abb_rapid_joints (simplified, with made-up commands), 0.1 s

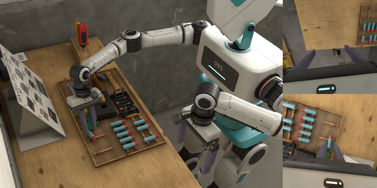R joints 86 22 -84 47 -84 86 -68, 623 -176 67, -1 23 -97, 100 4 0, 26. L joints 123 48 -100 97 -66 102 -131, 441 251 261, 0 0 -100, 0 -100 0, 128. Torso joints 369. Base. Camera 975 753 1154, -40 -62 -67, -86 50 5
T_ROB_R: MoveAbsJ [86.2,22.1,-83.9,46.6,-83.5,86.2,-68.3], v10, fine, tool0;
T_ROB_R: g_MoveTo 26.1;
T_ROB_L: MoveAbsJ [123.1,48.5,-100.3,97.3,-66.4,101.8,-130.6], v10, fine, tool0;
T_ROB_L: g_MoveTo 128.0;
Set_torso [368.8];
Set_base [0.0,0.0,0.0];

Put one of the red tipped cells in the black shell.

T_ROB_R: MoveAbsJ [85.3,22.4,-83.9,47.3,-83.7,84.9,-68.2], v40, fine, tool0;
Set_base [-0.1,0.0,0.0];
